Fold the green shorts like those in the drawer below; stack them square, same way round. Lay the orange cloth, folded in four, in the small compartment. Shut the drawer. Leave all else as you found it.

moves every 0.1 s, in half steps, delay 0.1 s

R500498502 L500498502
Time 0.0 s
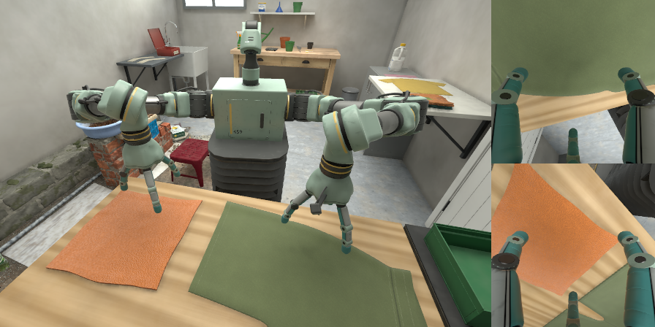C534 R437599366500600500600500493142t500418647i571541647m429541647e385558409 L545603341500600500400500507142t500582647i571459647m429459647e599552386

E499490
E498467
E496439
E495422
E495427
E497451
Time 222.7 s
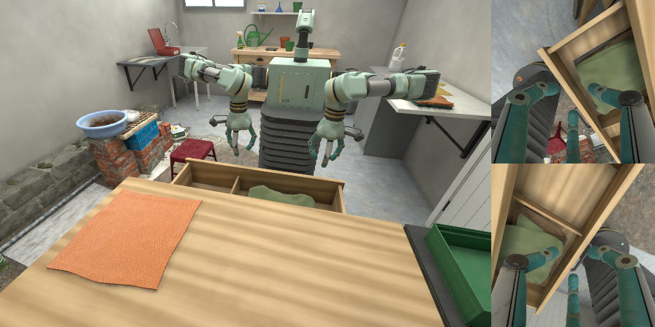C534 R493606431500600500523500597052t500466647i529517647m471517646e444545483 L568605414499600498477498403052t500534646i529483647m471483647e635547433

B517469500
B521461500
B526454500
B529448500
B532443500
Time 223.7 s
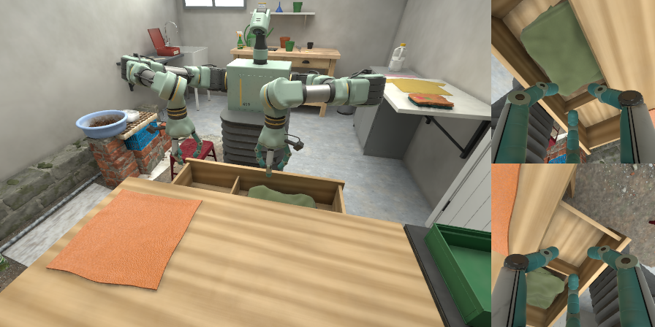C534 R438606416501600500523500597052t500466647i529517647m471517646e387545466 L513606399499600498477498403052t500534646i529483647m471483647e578547417

B534439501
B532443501
B529448500
B525454499
B521462499
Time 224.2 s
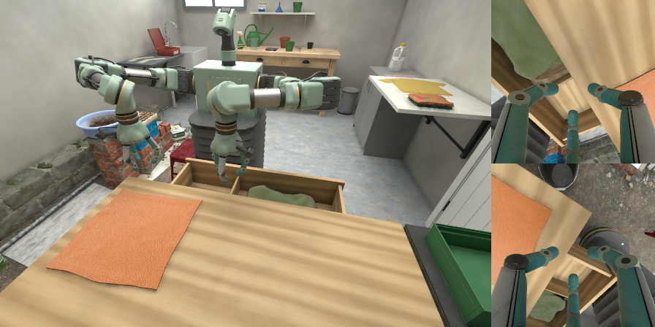C534 R406606406501600500523499597052t500466647i529517647m471517646e356545457 L481606389500600498477498403052t500534646i529483647m471483647e548547409

B516470500
B512479500
B507488500
hold
hold
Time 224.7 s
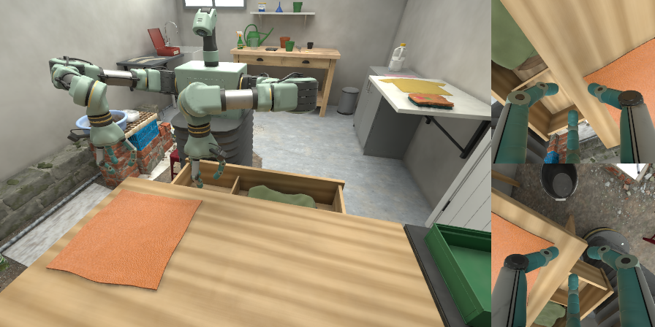C534 R393606403501600500523500597052t500466647i529517647m471517646e346545454 L468605386499600498477498403052t500534646i529483647m471483647e537547405

hold
hold
hold
hold
hold
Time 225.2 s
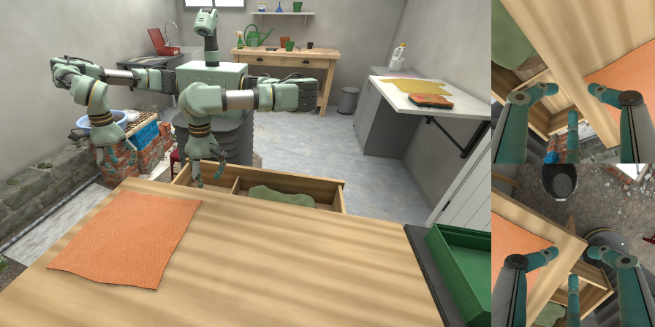C534 R394606403501600500523500597052t500466647i529517647m471517646e346545455 L468606386499600498477498403052t500534646i529483647m471483647e537547405

hold
hold
R504498489t500501500i499499500m501499500 L496498493t500499500i499501500m502501500
R504498474t500507498i492495498m507495498 L489498480t500493498i491505497m509506497
R506498455498498500500t500503500i498499500m502498500 L479498464500498500500t500497500i498502500m502501500
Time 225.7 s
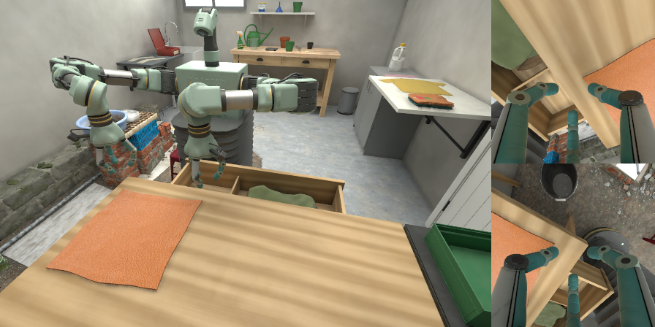C534 R394606402501600500523500597051t500467647i528517647m471517646e347545453 L468605385499600498477498403051t500534646i529483647m471483647e536547405

R508498445t500506498i493496498m507496498 L474500450t500494499i492504498m508505498
R510500434498496500500t500499501i502501501m499501501 L469500444500496500500t500488497i486508495m515508494
R510500428498496500500 L468502440498496500500t500501501i502499501m498499501
R510502426t500497501 L468502440498496500500m493496502
R510500426496496501500 L470504439498496500500
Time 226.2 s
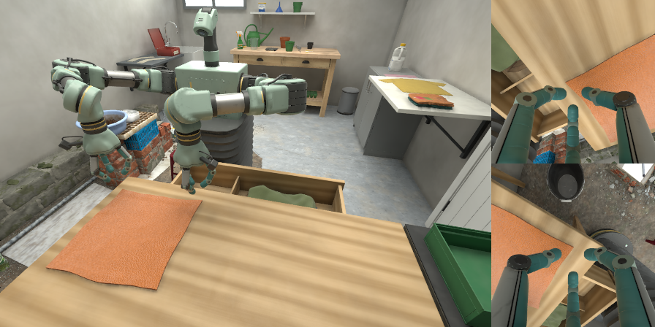C534 R395606388500600500521500598044t500470646i526515646m474515646e356545445 L462606374499600498479498402030t500525645i520489644m481489644e526547403

R508502428 L470504439
R509504430497496503500 L470506441498496500500
R507508431 L470508439
R506512429 L470514439
R504520427 L472524439
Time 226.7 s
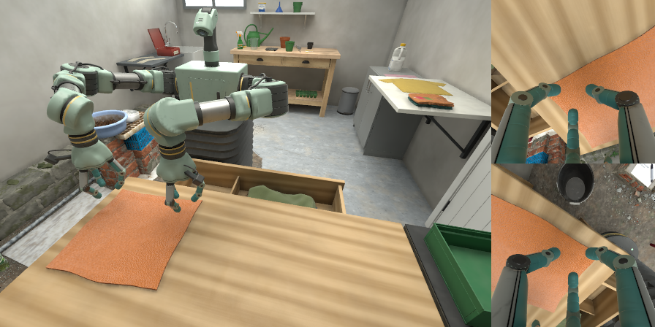C534 R397608372500600499519502598045t500469647i526515647m474515646e369547437 L455608360499600498481498402045t500531647i526485646m473485646e512549402

R503532432 L473534443
R502540444 L479540453
R501542461 L486540466
R501540477 L494538483
R500536492 L498534492
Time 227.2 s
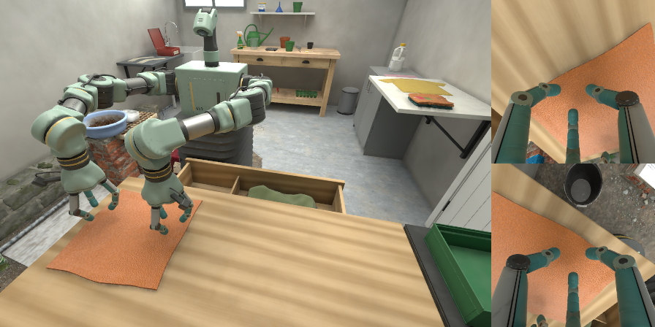C534 R397616359500600499519502598045t500469647i526515647m474515646e383555429 L450616349499600498481498402045t500531647i526485647m473485646e499556402

R500522500498500500500 L500522500
hold
R501500504
hold
hold
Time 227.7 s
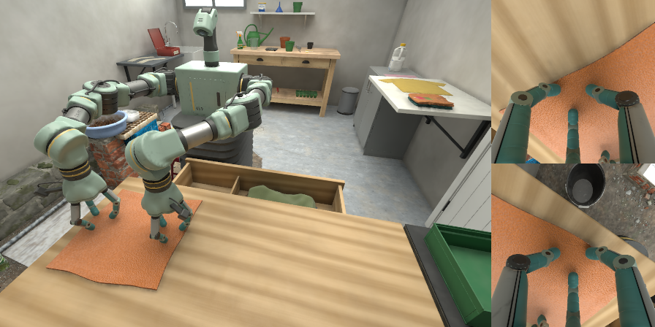C534 R397620358499600498519502598045t500469647i526515647m474515646e383557429 L450620348499600497481497402045t500531647i526485647m473485646e499558402

hold
hold
R502496508
L503496505
R500496508
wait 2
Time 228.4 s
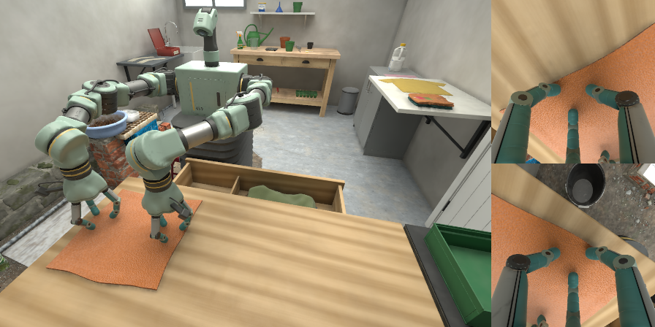C534 R397620358499600498519502598045t500469647i526515647m474515646e383557429 L450620348499600497481497402045t500531647i526485647m473485646e499558402

hold
L501498504
R501500506 L501500504
R501504506 L501504504
R501506506 L501506504
R501506504 L501506504
R501506504 L501504504
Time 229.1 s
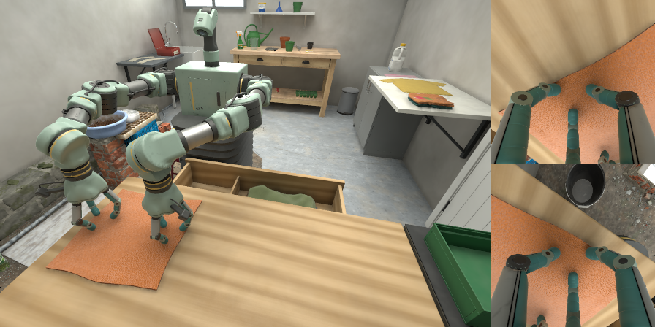C534 R397621358499600498519502598045t500469647i526515647m474515646e383558429 L450621348499600498481497402045t500531647i526485647m473485646e499559402

R501506504 L501504504
R501508504 L501506504
R501508504i501500500m499500500
hold
hold
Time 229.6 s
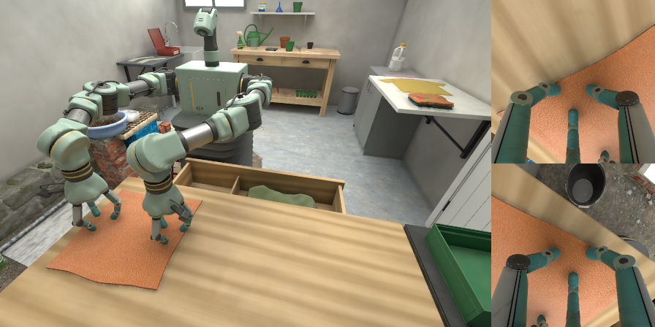C534 R397621358499600498519503598045t500469647i527515646m474515646e383558429 L450621348499600497481497402045t500531647i527485646m474485646e498559402

Rm499500501 Li500499501
hold
Ri501501501
Rm498501501 Lm499499501
Rt500501500
Rt500504500i497499501m502498501 Lt500495500i496501500m503501501
Rt500505500i496498500m503498500 Li495502500m504502500
R501506504t500505500m504498500 Lt500494500m504503500
Rt500505500i496498500m505497500 Lt500494500i496502500m505503500
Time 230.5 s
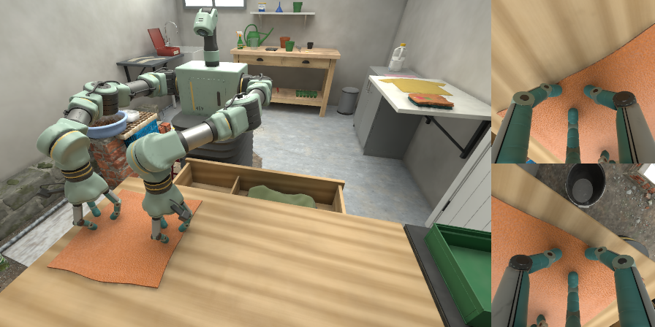C534 R397621358499600498519502598040t500473647i524514646m475514647e383559429 L450621348499600497481497402038t500526647i523487646m475486647e498559402

Rt500505500i496498500 L503504503t500494500i496502500m505503500
R498504502t500505500 Lt500494500i496502500m505503500
Rt500505500i496498500m505497500 Lt500494499i496502500m506503499
R497506503t500505500i496498500m501500500 Lt500494499i496502500m502500499
Rt500505500 Lt500495500i496502500
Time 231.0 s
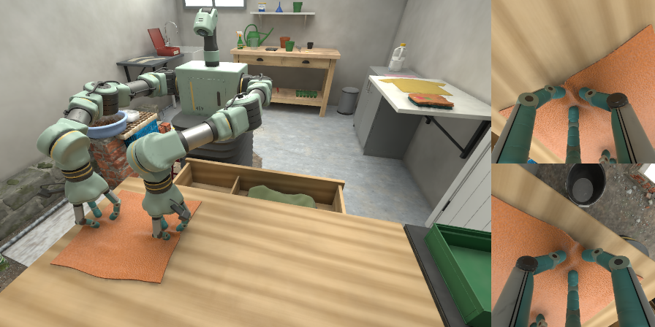C534 R398621358500600498519502598030t500480647i519511646m477513647e383558429 L450621349499600498481497402026t500517646i518489646m477488647e499559402

Rt500505500i496498500 Lt500496500i496502500
Rt500505500 Lt500496500i496502500m501500500
Rt500505500i497498501 Lt500495500i496502500m501499500
Rt500505500i497498501 Lt500495500i496502500
Rt500505500i496497500 L502504502t500495500i497502500
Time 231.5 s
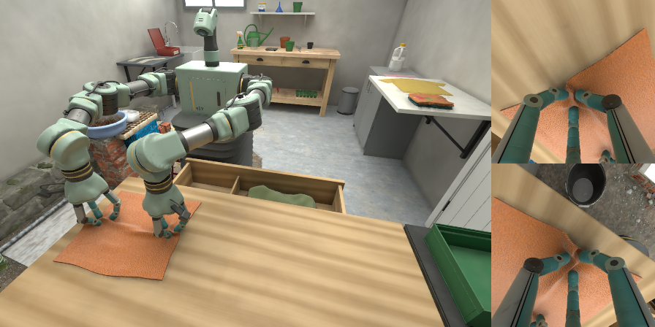C534 R398621358500600498519502598023t500487647i515509647m476513647e383558429 L450621348499600497481497402019t500511647i513492646m476487647e499559402

Rt500506500i495497500 Lt500495500i497502500
Rt500506500i495497500 Lt500495500i496503500m501500500
Rt500506500i495497500 Lt500494499
R499506504t500507499i495496500 L503506503t500498499i496503500
Rt500509495i491494495m510495496 L503506503t500492496i492506496m508504497
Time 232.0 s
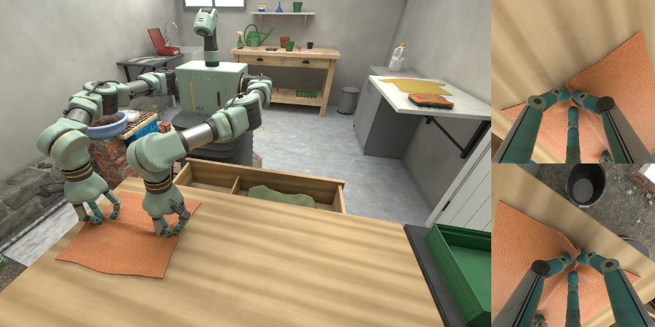C534 R397621358500600497519503598017t500492649i511508648m476514647e383558429 L450621348499600497481497402016t500508648i511493647m476487647e498559402

Rt500522486i476485482m526485486 Lt500480488i478514484m523513488
Rt500531476i465478467m538479474 Lt500470478i467520469m535520476
R499504504t500533475i463476464m536480472 L503504503t500467475i464523464m534519474
Rm534482474 Lt500469476m529516477
R497504505t500531476m531485476 Li465523466
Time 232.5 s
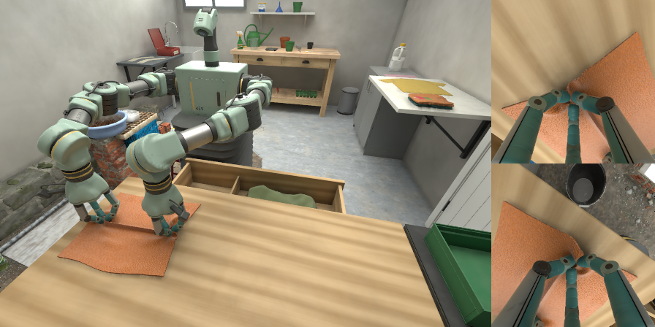C534 R398621358500600498518502598005t500497646i505513646m486505643e383558429 L449621348499600497481497402005t500505646i509492646m486493642e498559402

Lm528515478
R493504504t500529477 L507504503
R493506504
hold
Rm530486477
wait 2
R501496504498502502500 L500496502500498498500
R507486503497502503500 L495488503498498498500
R507472503493502504500 L495472503494498499500
R505460503490502502500 L501460504492500500500
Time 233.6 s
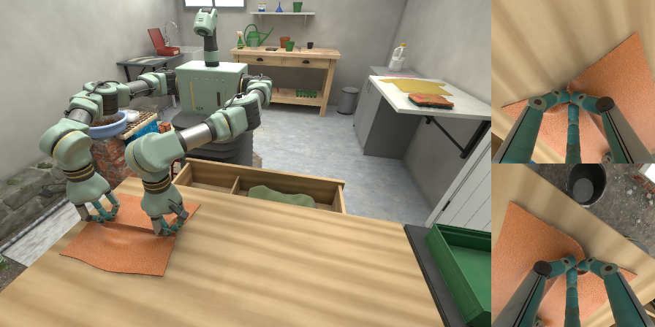C534 R399621358499600497519503598005t500497645i503514645m487505642e383557429 L448621348499600497482497402005t500505646i508492646m487493642e498558402

R503448503490502502500m529486477 L505448503490500500500
R505444505490500502500 L505444503490500502500
R505442503488500503500 L506442501488500503500
R506442501486502503500 L506444501488502503500
R508444498486502503500 L508444498486502503500
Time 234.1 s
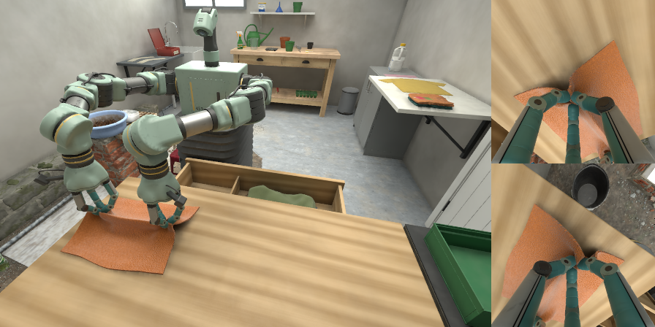C534 R400610357497599489519511598005t500497646i503514645m487505642e379550432 L449610348498599489482489402005t500505646i508492646m487493642e503551402

R510444498486502503500 L509444494486502503500
R510444498486502503500 L510442491484502504500
R511444495484504504500 L512444489484504504500
R513446493482504502500 L513446487484504504500
R514450489482504502500 L512450483484504504500
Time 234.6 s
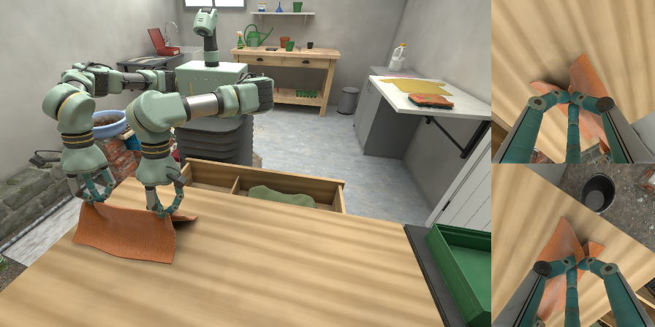C534 R402599356494598479520522595005t500497646i503514645m487505642e377543434 L450599345496598479480478404005t500505646i508492646m487493642e508544403

R513454485482502502500 L512454479482502502500
R512460481484502504500 L511460477482502502500
R510468481486502503500i470471466 L511468477484502502500
R509476484488502503500 L508476482488502503500
R504484491492502502500 L506486488
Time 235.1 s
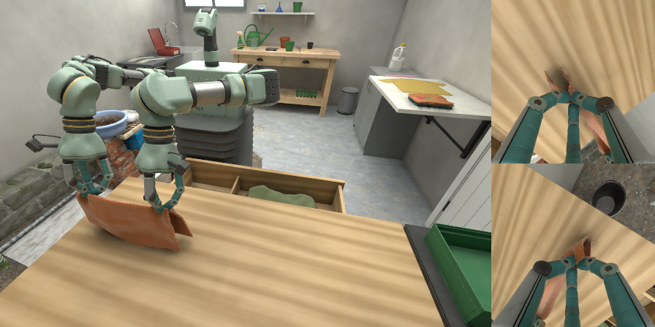C534 R404590351492594468522533592005t500497646i503514645m487505642e379540435 L453590340493594467479466408004t500505646i508492646m487494642e511541404

hold
R500496502
L501496504
hold
hold
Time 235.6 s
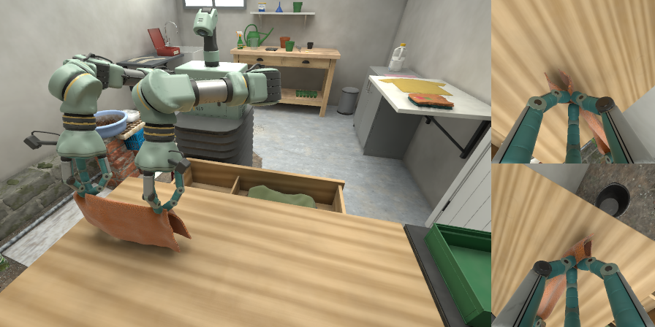C534 R404589350491593465522536591005t500497646i503514645m487505642e379539435 L453589338493594465479465409004t500505646i508492646m487494642e512541404

L501498504
hold
R498498502
hold
hold
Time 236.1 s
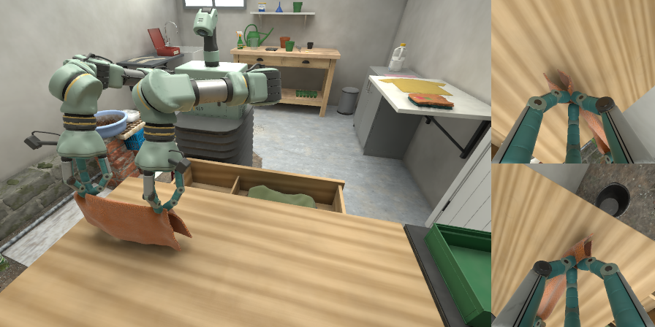C534 R404589350491593465522536591005t500497646i503514645m487505642e379539435 L453589339493594465479465409004t500505646i508492646m487494642e512541404

hold
hold
hold
hold
hold
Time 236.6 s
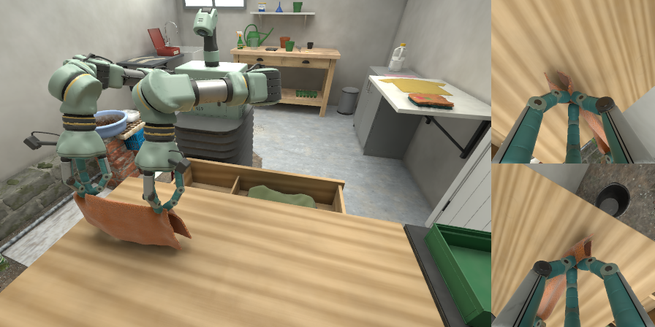C534 R404589350491593465522536591005t500497646i503514645m487505642e379539435 L453589339493594465479465409004t500505646i508492646m487494642e512541404

hold
hold
hold
hold
hold
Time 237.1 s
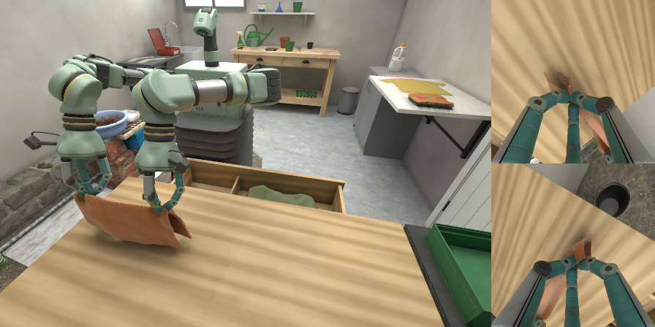C534 R404589350491593465522536591005t500497646i503514645m487505642e379539435 L453589339493594465479465409004t500505646i508492646m487494642e512541404

hold
hold
hold
R502504510498500500500 L504504509496502501500
R506510517496500501500 L506510517495502503500
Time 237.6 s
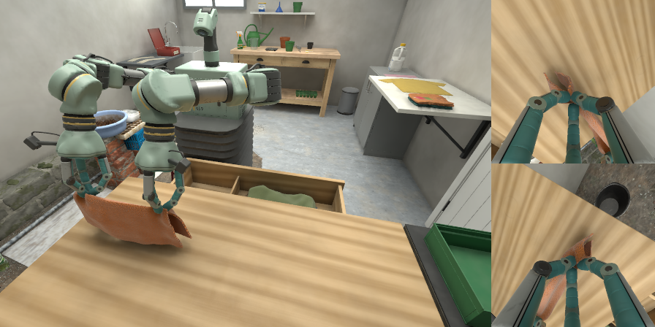C534 R404589350491593465522536591005t500497646i503514645m487505642e379539435 L453589339493594465479465409004t500505646i508492646m487494642e512541404

R511518528494500499500 L510518526493502504500
R512522536492500500500 L512522536493500504500
R514526544490500500500 L516526542492500502500
R513528548490500502500 L515528548492500502500
R513528550492500502500 L515528550492500502500
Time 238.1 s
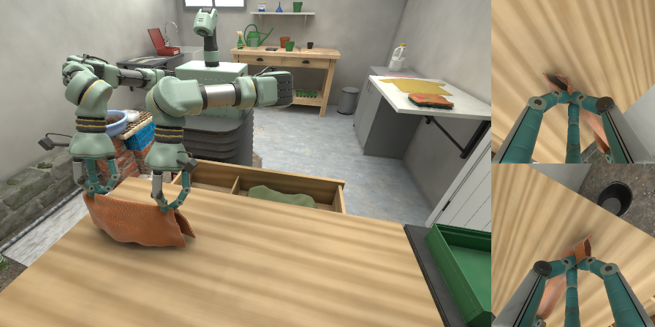C534 R407594356491591460521541589005t500497646i503514645m487505642e370541438 L455594344490591460479459411004t500505646i508492646m487494642e523543404

R513528550492500502500 L514528552492500502500
R513528550492500502500 L513528550492500502500
R514528552492500502500 L513528550492500502500
R513528550494500501500 L513530550494500501500
R512530551494500501500 L513530550494500501500
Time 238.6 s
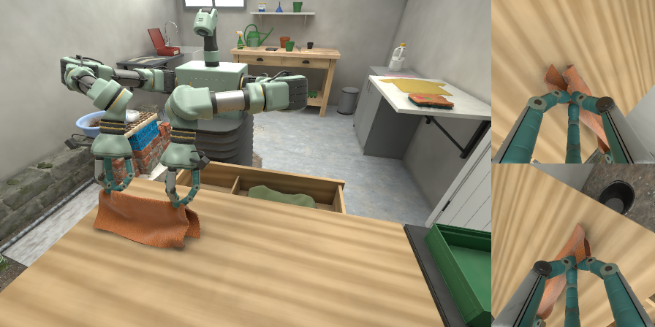C534 R410600366489589455521546586005t500497646i503514645m487505642e364542441 L458600355489589455479453414004t500505646i508492646m487494642e532546404

R511532549494500501500 L513532548494500501500
R511534547494500501500 L513532546494500501500
R513534546 L512534544
R512534544496500501500 L512534544496500501500
R513534546494500501500 L513536546496500501500
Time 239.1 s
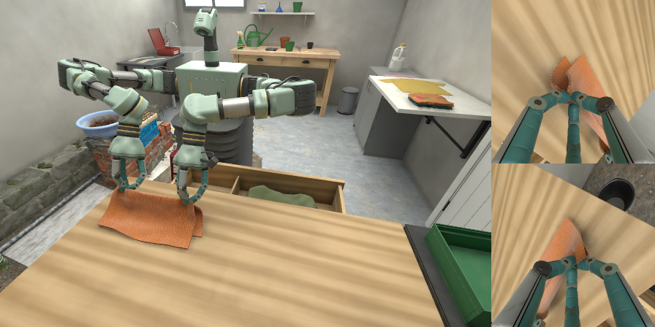C534 R412608376489587451520550584005t500497646i503514645m487505642e360545442 L461608364488587451480450416004t500505646i508492646m487494642e537549405

R513534546 L513536546494500501500
R513536546494502501500 L513534546494500501500
R511534547494502501500 L513534546494500501500
R510530545494500501500 L513530546
R510526543 L512526542496500501500
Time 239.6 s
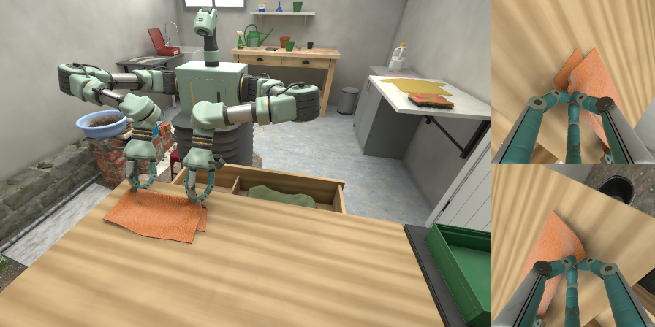C534 R415616385487584448520554582005t500497646i503514645m487505642e359548442 L464616374487584448480446418004t500505646i508492646m487494642e540553405

R508518537 L508516537
R507512531 L507512531
R504504520
L503506512
hold
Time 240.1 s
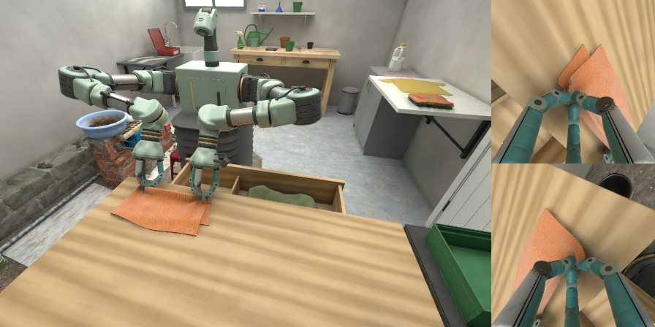C534 R417619392488584447519555582005t500497646i503514645m487505642e359550441 L465618380487583446481445419004t500505646i508492646m487494642e541554405

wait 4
R500496500
hold
hold
hold
Rt500529478i470472467m529486478 L501502504t500470477m527514480
R498496502t500516487i480478480m520491487 L501500504503500497500t500482486i476517479m518509488
Rt500491498i504491496m501502499 L503500503t500507497i500504495m500499500
R497494503502500500500t500475501i523502501m487511504 L502498502t500523500i518493500m486491504
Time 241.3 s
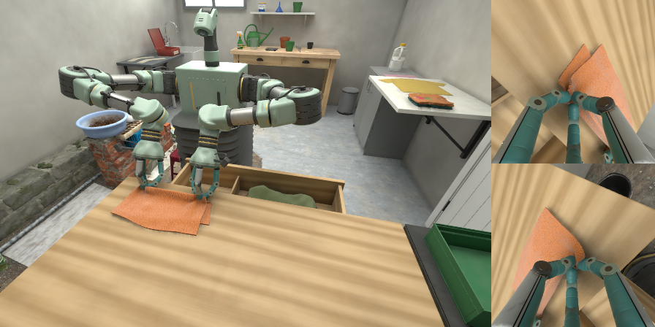C534 R417619392488584447519554582006t500496645i503514645m486504642e359550442 L465618380487584447480445419005t500507646i508493646m487495642e541554405

R499494504t500473501i527504502m484515505 L502496502502500500500t500527500i522489501m483487505
R499492504t500475501i527509503m484512504 L500492502502500500500t500523502i523487503m483488505
Rt500489500i511505501m492505501 L500492502502500500500t500510501i511494502m488491503
R499494504502500500500t500498500i503501500m498501500 L500492502502500500500t500501500i502499500m494496501
R498494502i498500500 L500492502504500499500i498501500m500501500
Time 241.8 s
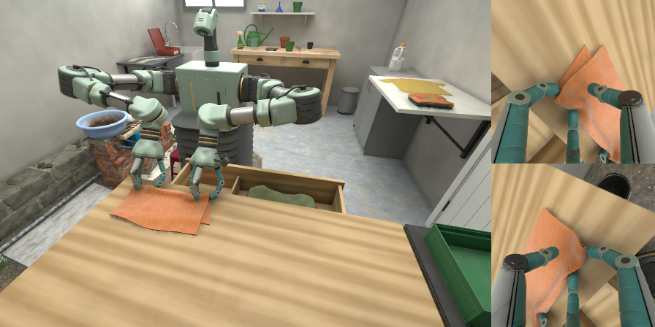C534 R416618392488584448520554582054t500465646i531517647m471517646e359549442 L466618380488585448480447418055t500535647i531482647m469481647e541554405

R498494502 L502492502m503502499
R498494502502500500500 L502492502
R499494504 L503492503502500500500
Lm501501500
hold
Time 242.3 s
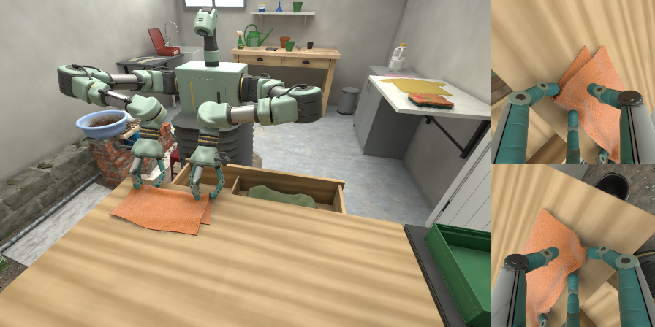C534 R416617392488585449520552583051t500467646i529517646m471517646e359548442 L466617380488586450480449416050t500533646i529484646m471483646e542553405

hold
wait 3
L498498500
hold
hold
hold
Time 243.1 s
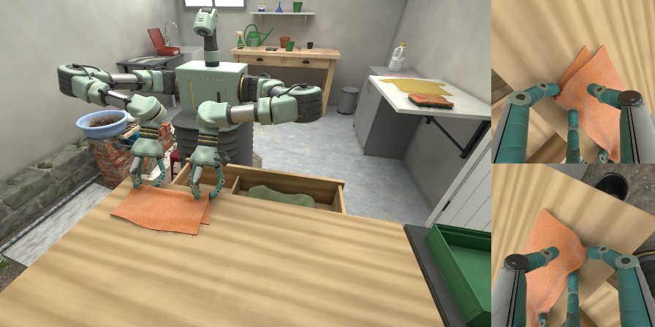C534 R416617392488585449520552583051t500467646i529517646m471517646e359548442 L466617380488586451480449416050t500533646i529484646m471484647e542553405

R502492508504500499500t500499500i501500500 L502492508504500499500t500501500i501499500m499500500
R504486516510500498500 L504486516510500498500
R504478518518500496500 L504478518516500496500
R504474518523500495500 L504474518521500495500
R504466507527500494500 L500468508527500494500
R502464500529500493500 L496464501529500493500
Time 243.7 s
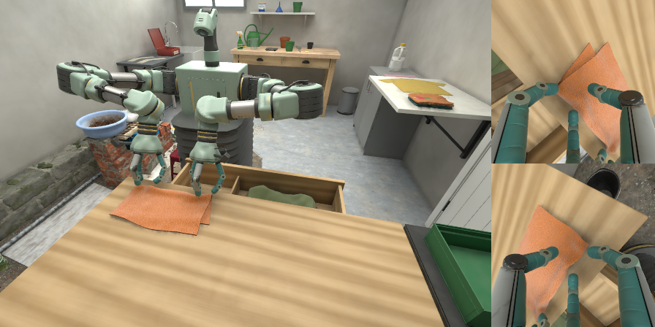C534 R417614395490591461521541589052t500466646i529517646m471517646e358546443 L467613383491592461479460411052t500534646i530483646m471484647e542550406

R502464489531500493500 L492466492531500493500
R501470485533500492500 L490472490531500493500
R500478482533500491500 L488480484531500493500
R499488478531500493500 L487490480531500493500
R496496474529500493500 L486496474529500493500
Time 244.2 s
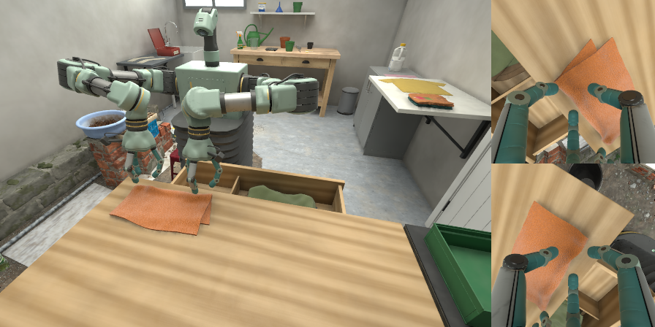C534 R417609392496599483523517596052t500466646i530517647m471517646e362544442 L465609381496599484477483404052t500534646i530483646m471484647e536547405

R497500470527500494500 L487500472527500494500
R497502470521500493500 L490500474521500495500
R499502476517500494500 L491500479516500496500
R499500486 L493500487
R499498496 L497500497504500499500
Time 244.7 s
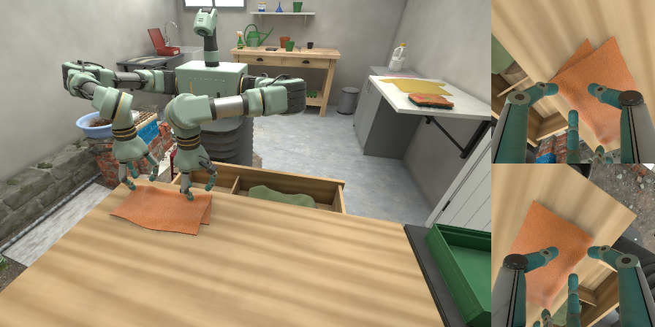C534 R417609387500600500523500597052t500466646i530517647m471517646e368545438 L463609376500600499477499403052t500534646i530483646m471484647e528547403

hold
hold
hold
R485498499500500502500 L509498494500498502500t500497500i497502500m504502500
R472500496 L519498483500496502500t500496500i496502500
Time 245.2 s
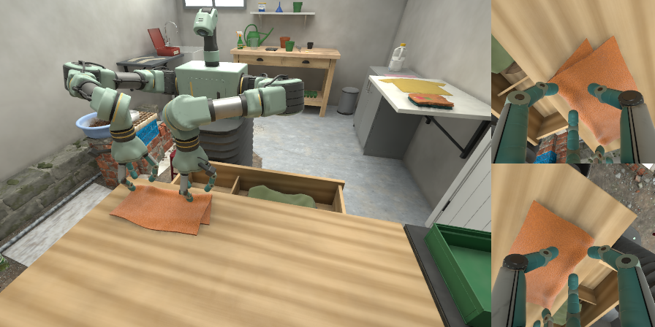C534 R416609387500600500523500597052t500466646i530517647m471517646e368545438 L463609375500600500477500403051t500534646i529483646m471484647e528547403

R454500494 L533502474503492503500i496502500m504502500
R445504492 L540504468503490503500t500496500i496502500m504502500
R441508493 L542510468505488505500t500496500i496502500m504502500
R445512492 L538514469506488507500i497502500
R455516494 L531520474506486507500t500495498i493505497m508504497
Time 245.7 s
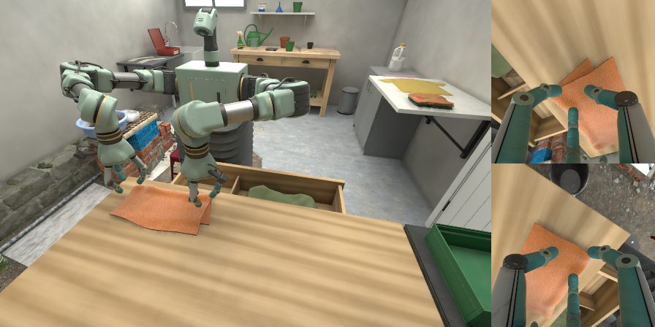C534 R405611385500600500523500597052t500466646i530517647m471517646e362546440 L470611369496600503484502401038t500527646i523486646m477487647e533550404

R466518495 L523522483504488507500t500499500i499501500m501500500
R482524500 L514526491503490503500t500496499i494504498m506504498
R492528502 L508528498t500501502i502498502m497498502
R498530502 L502528502500498502500t500501501
R498528502 L498526502m496498501
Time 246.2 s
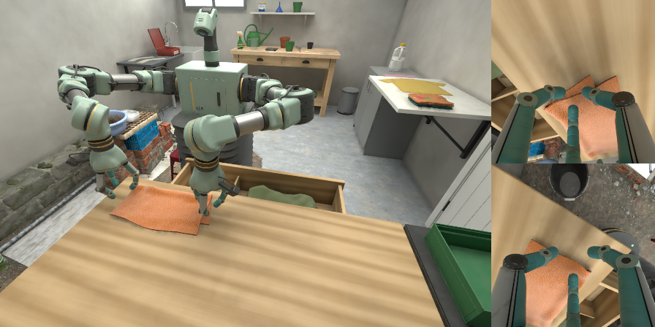C534 R401617384500600500523500597052t500466646i530517646m471517646e360550441 L473617366493600505490505401032t500525646i521488646m480488646e536554403

R498518502 L498516502m498499500
Li501500500
hold
hold
hold
R500498502 L500500502
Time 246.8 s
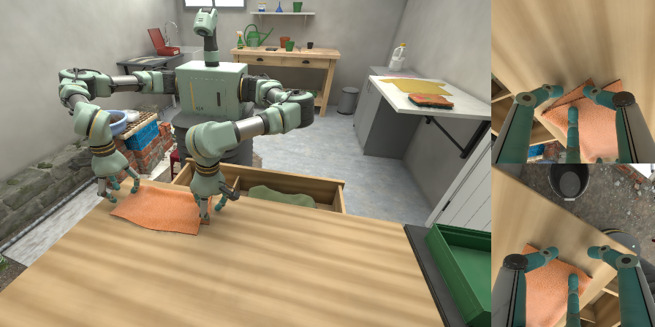C534 R401619384500600500523500597052t500466646i530517647m471517646e360551441 L473620366492600505490504401035t500526646i522487647m478487647e536556403

R500500502 L500502502
R500502502 L500504502
R500504502
R500504502 L499502504
R501504504 L499502504
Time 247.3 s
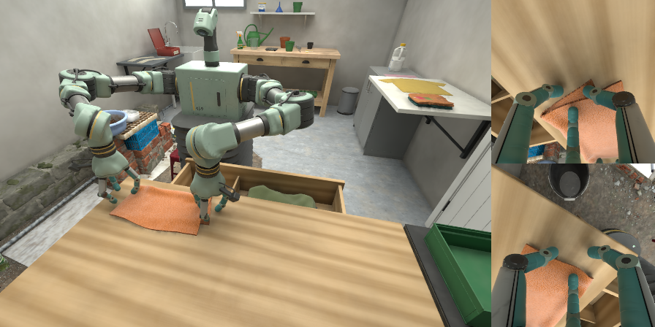C534 R401620384500600500523500597052t500466646i530517647m471517646e360552441 L473620366492600505490504401035t500526646i522487647m478487647e536557403

R501504504 L499504504
R500504502m499500500 L500504502
R498504502
hold
Rm499500501
